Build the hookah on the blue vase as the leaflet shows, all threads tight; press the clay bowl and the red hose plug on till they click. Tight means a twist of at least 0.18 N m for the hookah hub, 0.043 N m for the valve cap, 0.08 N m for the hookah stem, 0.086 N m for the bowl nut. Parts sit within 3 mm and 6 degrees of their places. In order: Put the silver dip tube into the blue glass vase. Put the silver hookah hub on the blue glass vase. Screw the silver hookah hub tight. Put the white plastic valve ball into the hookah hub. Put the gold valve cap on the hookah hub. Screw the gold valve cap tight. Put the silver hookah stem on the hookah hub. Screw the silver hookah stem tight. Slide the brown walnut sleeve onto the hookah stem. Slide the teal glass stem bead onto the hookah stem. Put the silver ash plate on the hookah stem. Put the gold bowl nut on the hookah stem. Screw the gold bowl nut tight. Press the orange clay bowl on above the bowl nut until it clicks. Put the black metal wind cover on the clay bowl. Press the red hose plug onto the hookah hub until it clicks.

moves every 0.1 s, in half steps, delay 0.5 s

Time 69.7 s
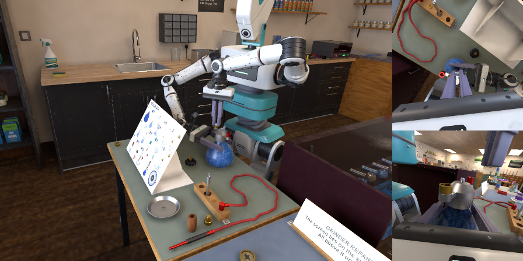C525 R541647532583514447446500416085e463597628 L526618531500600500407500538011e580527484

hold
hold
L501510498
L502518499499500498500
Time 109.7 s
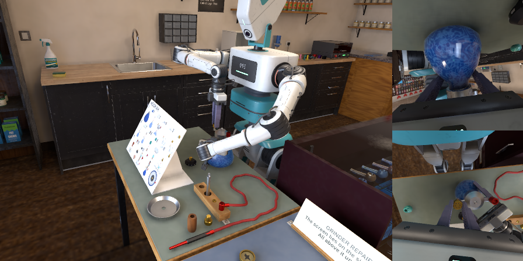C525 R528628549500600500513500401028e481553608 L537648545537528589408500538086e571588462

R501500498500608500500
R501500498500606500500e502484499
R501500498500606500500
R501500498500608500500
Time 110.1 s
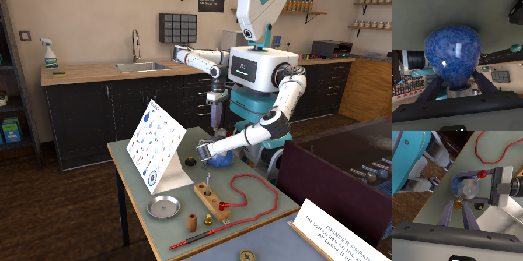C525 R528628549501600500437500422028e481552608 L537648545537528589408500538086e571588462

R501500498500608500500
R499500498500606500500
R499500498501606498500
R499500498500608500500e505484497
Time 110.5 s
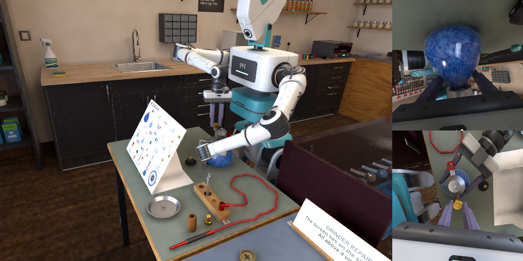C525 R528628549500600500400500493028e481549608 L537648545537528589408500538086e571588462

R499500498502608501500
R499500498502608501500
R499500498500608500500
R498500499500606500500
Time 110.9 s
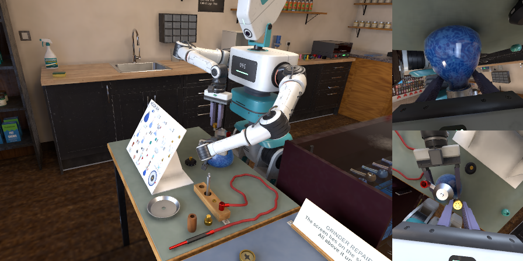C525 R528628549500600500426500568028e482547607 L537648545537528589408500538086e571587462

R498500499502600501500
R498500499502562501500
R498500499500522500500
hold
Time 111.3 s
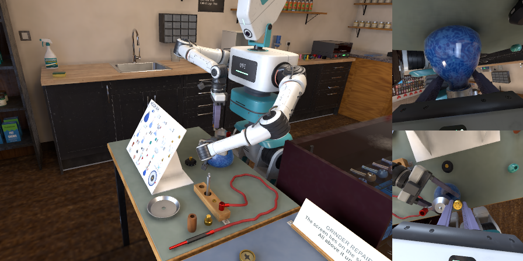C525 R528628549501600500499500600028e483544607 L537648545537528589408500538086e571588462

hold
R498500499500498500510
R498500499500498500509
hold
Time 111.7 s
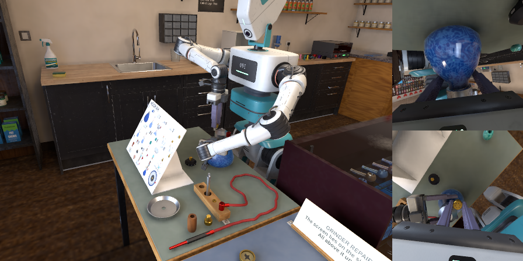C525 R528628549500600500554500584028e483542607 L537648545537528589408500538086e571588462

hold
R500500500500494500500
R502500501500460500500
R502500501500424500500
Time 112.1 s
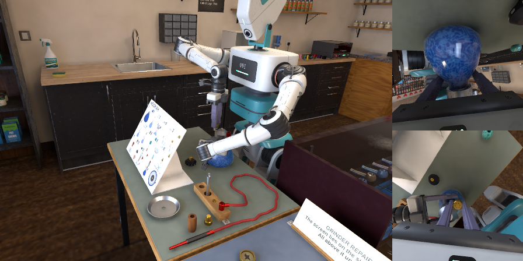C525 R528628549500600500554500584028e483542607 L537648545537528589408500538086e571588462

R500500500500408500500
R500502500500406500500e498508499
R501500498500406500500
R500500500500404500500
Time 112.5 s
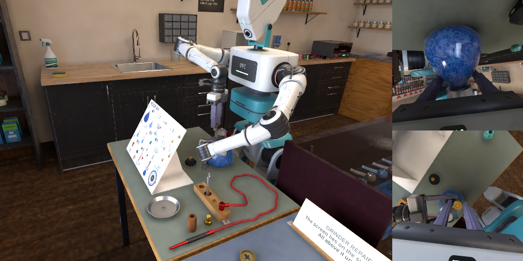C525 R528628549500600500549500587037e483542607 L537648545537528589408500538086e571588462

R498500499500404500500
R498502499500404500500
R498502499500406500500
R500500500500406500500
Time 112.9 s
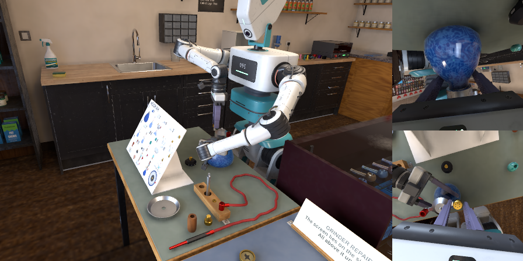C525 R528628549500600500483500598037e483544607 L537648545537528589408500538086e571587462

R500500500498404499500
R501500498499410498500
R500500500500446500500
R500500500500482500500
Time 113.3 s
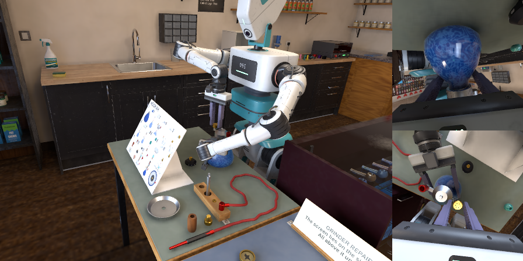C525 R528628549500600500421500562037e482547607 L537648545537528589408500538086e571587462

hold
R498500499500500500488
hold
hold
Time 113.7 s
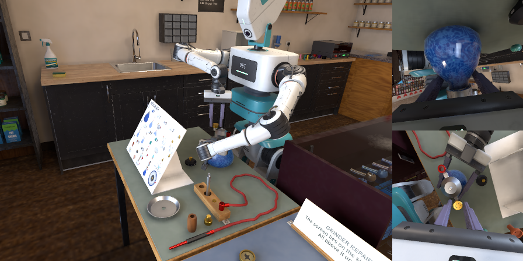C525 R528628549501600500400501500037e481549607 L537648545537528589408500538086e571587462

hold
R500502500500508500500
R500502500500546500500
R500502500502584501500e502486499
R500502500502600499500
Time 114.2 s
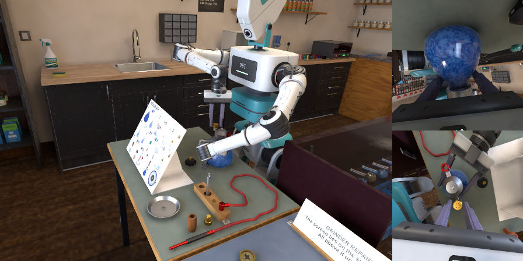C525 R528628549500600500400500496037e481549608 L537648545537528589408500538086e571587462

R500502500500604500500
R500502500500606500500
R500502500500606500500
R501500498502606501500
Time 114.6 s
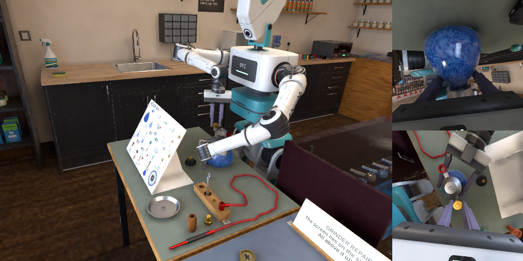C525 R528628549500600499401500511028e481549608 L537648545537528589408500538086e571587462

R501500498502604501500
R501500498500596500500e504482499
R501500498500586500500
R501500498500572500500
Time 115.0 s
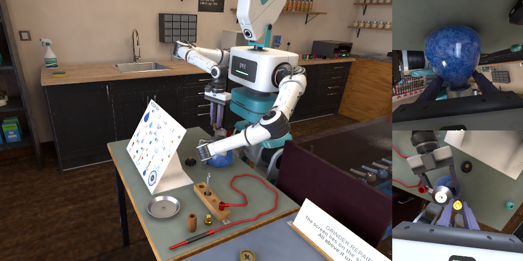C525 R528628549500600500438500578028e482546607 L537648545537528589408500538086e571588462

R499500498500558500500
R499500498501534498500
hold
hold
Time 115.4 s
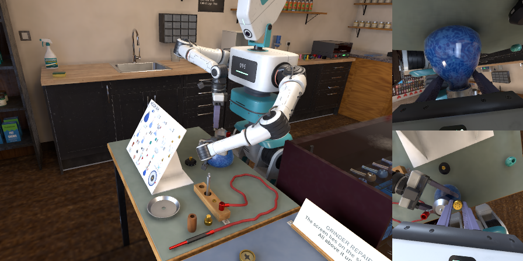C525 R528628549500600500509500600028e483543607 L537648545537528589408500538086e571588462

R499500498500500500510 L499508498498500501540
R499500498500500500509 L499508498498500501540
L499508498498500499540
R500500500 L499508498498500499540
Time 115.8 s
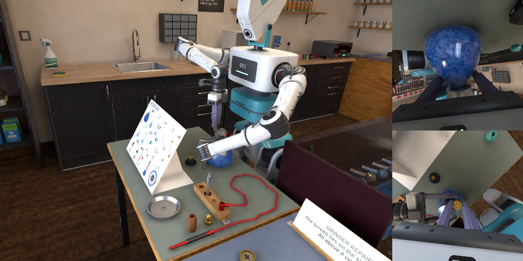C525 R528628549500600500549499587029e483542607 L538648545537528589408500539086e571588462

L500502500500500500527
hold
R500498500 L499500498
R499488502501496498500 L494498486
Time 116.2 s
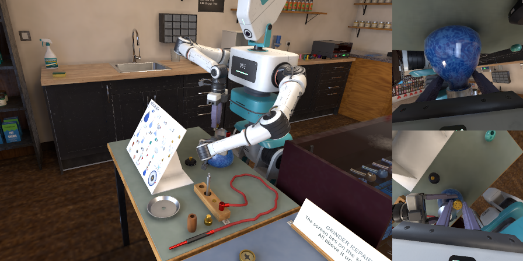C525 R528628549501600500550499587039e483542607 L538648545537528589408500539086e571587462

R499478504499490496540 L486494471500502500500
R498480506501478490540 L475490453
R499484510501466482540 L467484436
R500490513499456475540 L466474419
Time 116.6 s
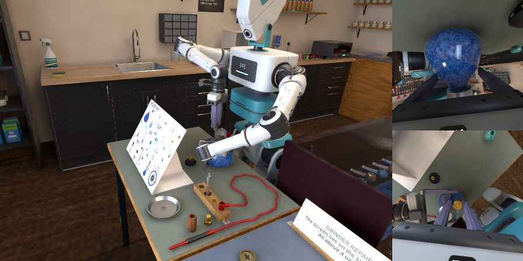C525 R528628549501600500550499587037e483542607 L537649544537529589408500538126e571588462

R499494516497450470540 L470462413498500499460e486472498
R499496518491446468540 L483442419500500500460
R497498518485446466540 L498428430500500500460
R497500518481446467540 L524420449494500494500
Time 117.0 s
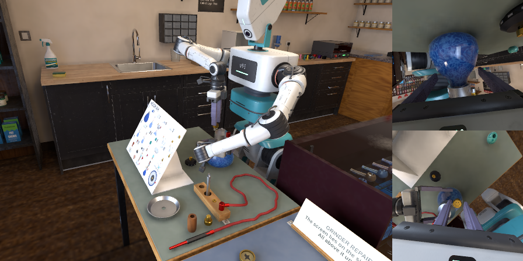C525 R528625550505600501542497591037e482542609 L534648538537529588408500539128e570587463

R497500516476448468540 L541422462485498489460
R495498517472450468528 L540450466465494477460
R492498519468452467500 L528482463447490467460e531436482
R490500518463456470500 L513504458439484467480e516436490
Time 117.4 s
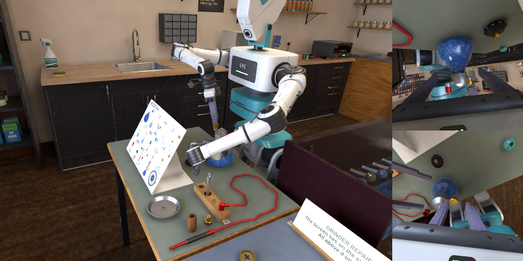C525 R527623553526597503505495600060e478551618 L528639520537529588408500539128e568582462

R489500515459458471500 L502512453438478471500
R489498515454460473500 L495516448439472475500
R489498515451464475500 L486516443440466477500
R487500515446468477500 L478512441441460482500
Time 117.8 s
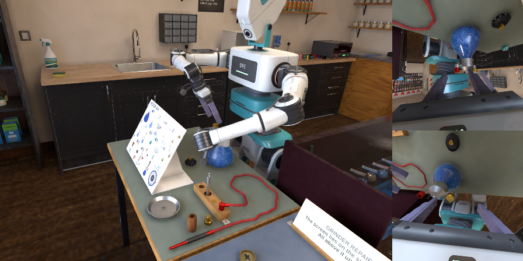C525 R526622557548588502467516593128e476563628 L535624510538538584407514535054e579569454

R486502512443470481500 L473508439441458488500
R486504510440472484500 L467502436444454493500e509452505
R487504509437476487500 L464496433444450498500
R486508506436482491500 L460490431448448501500
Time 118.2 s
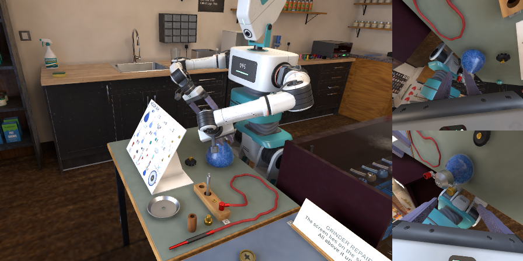C525 R524622561567574495448552568128e476575639 L536626500537565566411546505034e582557453

R486510504435484493500 L458486431452446506500e515482500
R487512500434488497500 L456492430457444512500
R489516496432492502500 L460502433460446515500
R490522491431494506500 L468524448469458513500
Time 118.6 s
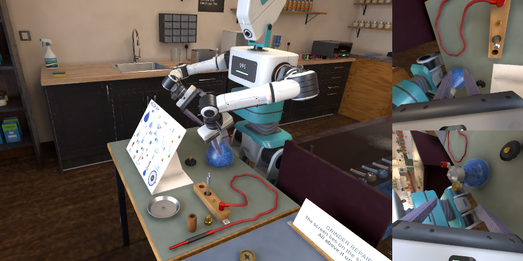C525 R521622563580558484447581526128e480585648 L530627486527587542423545456034e584548453

R492526485432498511500 L477544466479470513500e502522494
R497532474433502515500 L489546482489484507500e502530492
R504536466433504519500 L498534493
R507542462437506522500 L500516500
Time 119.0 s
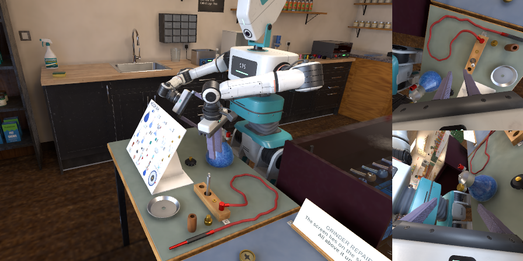C525 R518624564586541469451585478128e486594656 L521625471511598516449519416034e587542454

R507544462442508524500
R507540469453508525500
R507534477462508522500
R503526484474508517500
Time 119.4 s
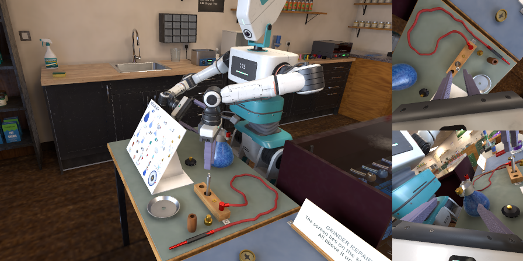C525 R516630561584527452446558439128e493604660 L516633462501600500470500405034e588545453

R501518490484506512500
R501508496
hold
R500500500500500500500
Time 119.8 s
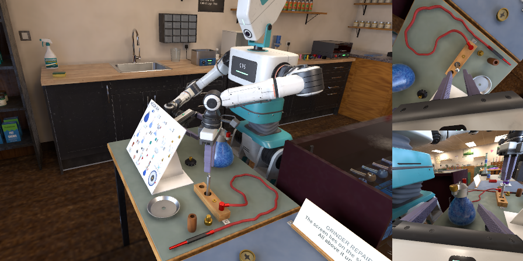C525 R518639553577517438436517425128e501614660 L516635462500600500470500405034e587546453

hold
R502500499
R511502491
R522506482e499502491 L500502500
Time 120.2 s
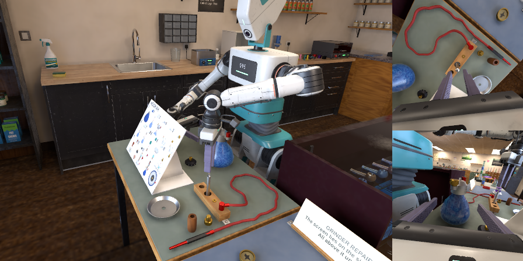C525 R519643551573515433432501426128e505617660 L516635462500600500470500405034e587546453

R537508467 L500512500
R547508456 L502524501
R558512449 L502536501502498501500
R560514447 L502546501
R552510453 L500550500
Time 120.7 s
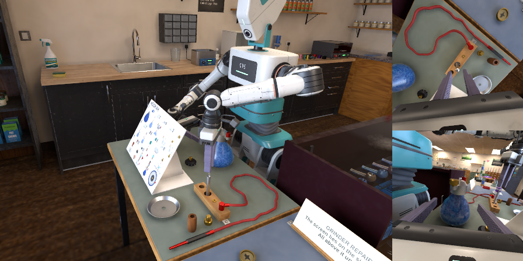C525 R520643549573515433432501426128e505618660 L516635462500600500470500405034e587546453

R541508462 L500548500
R530506471 L500536500
R520504481 L500524500
R511502491
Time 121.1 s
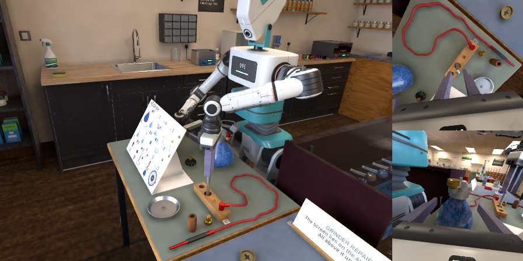C525 R531646539573515433432501426128e506621655 L516641462500600500470500405034e587548453

L500504500
hold
R498500499500500500460 L500500500500500500466
R498500499500500500460
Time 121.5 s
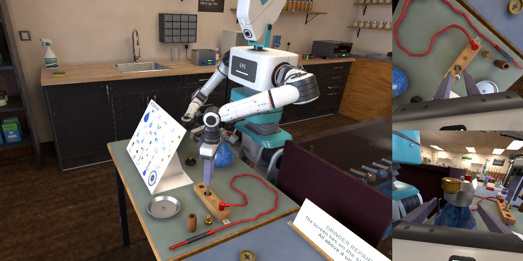C525 R540647532573515433432501426128e509624649 L516650462500600501470501404034e584552453

R500500500500500500460
hold
R500500500500500500472
hold
hold
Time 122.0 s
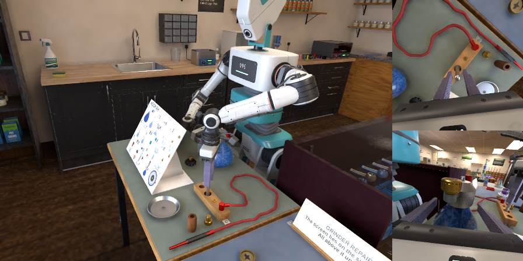C525 R541648531573515433432501426128e509625648 L516651462500600500470500404034e584553453

hold
hold
hold
L500484500
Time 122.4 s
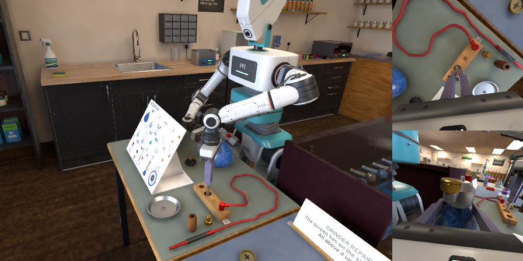C525 R541648531573515433432501426090e509624648 L516651462500600500470500404013e584553453

L500466500
L500444500
L499428502500498500500e514466502
L502418513500486500500
L506416527500472500500
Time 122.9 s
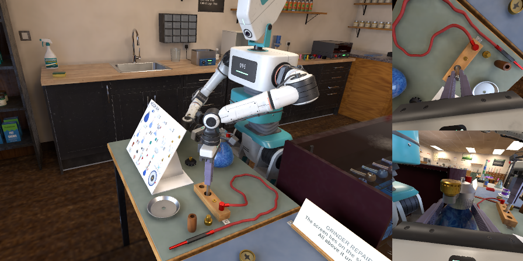C525 R541647531573514433433500426086e509624648 L516650462500600500470501404013e584553453

L512416543501460498500
L514416557501450498500
L517428574501446498500
L521442588501444498500e498458514
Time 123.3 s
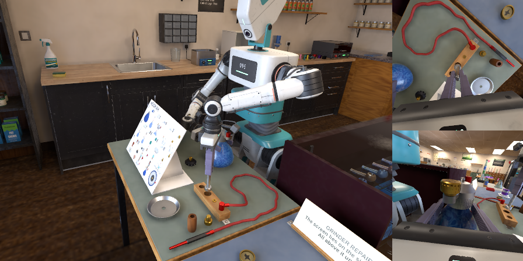C525 R541647531573514433433500426086e509624648 L516637463500600500472500404013e587548453

L521456594500442500500e493456517
L523462597500444500500
L524466599502444499500
L523470601502444499500
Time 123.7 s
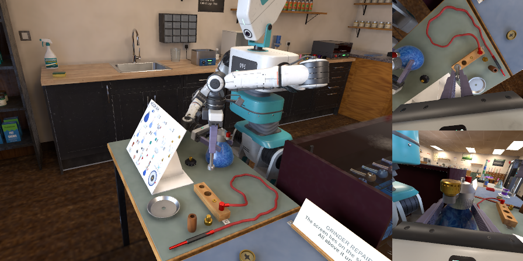C525 R541647531573514433433500426086e509624648 L519619473499600500505500400013e591540454

L523472601502446499500
L523474601502446501500e471446541
L523474601502446501500e468442551
L524478599502448499500e467446555
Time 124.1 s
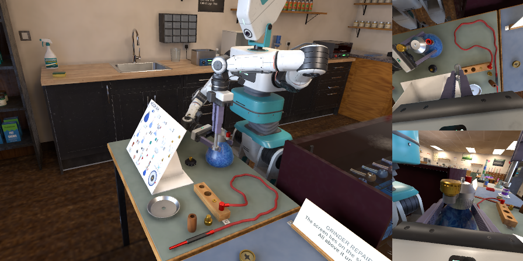C525 R541647531573514433433500426086e509624648 L524609494500600499546500411013e589531457

L521486590502452499500e469454553
L517494574502460501500
L511506547502474501500
L504514522502488499500
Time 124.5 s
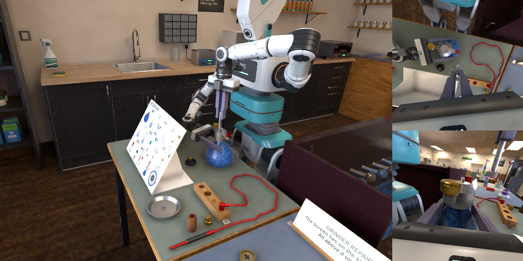C525 R541647531573514433433500426086e509624648 L530603517499600499578500437013e583521464

L500512508502496499500
hold
hold
hold
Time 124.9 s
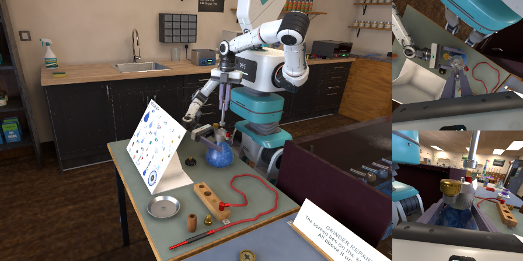C525 R541647531573514433433500426086e509624648 L534600535499600500594500465013e577510476

L498500499500490500500
L498500499500478500500
L498502499500464500500
L498504499498452499500
L498504499498446499500
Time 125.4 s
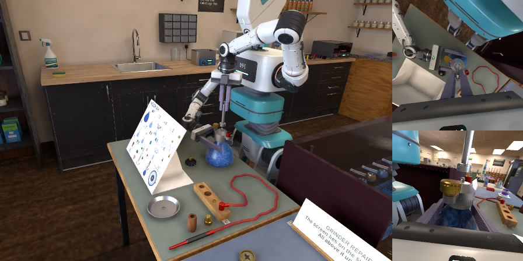C525 R541647531573514433433500426086e509624648 L535602537500600501595500469013e575509478

L498504499499448502500
L499508498499460502500
L500512500500474500500
L500516500
